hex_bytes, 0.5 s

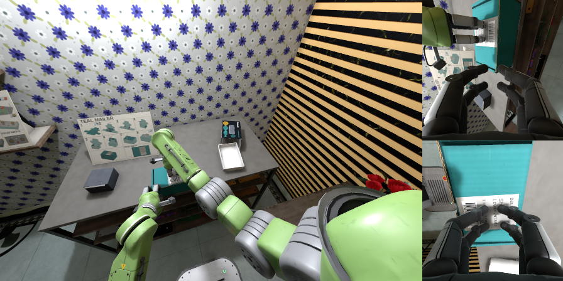R -199 653 429, -1 100 4, -28 -4 96, 14, tips 18 -14 146, 18 16 147, -18 22 148, -18 -14 147. L -239 590 274, -20 67 71, 19 74 -65, 16, tips 18 16 146, 18 -16 147, -18 -16 147, -18 16 147. Base. Camera 1565, 0 70 72, 100 0 0

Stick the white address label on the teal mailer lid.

8027FF81E800800800E828008008008007F18028007F27F68008008006E382975486C808802DFE800800800800800800800800800800800800800800800
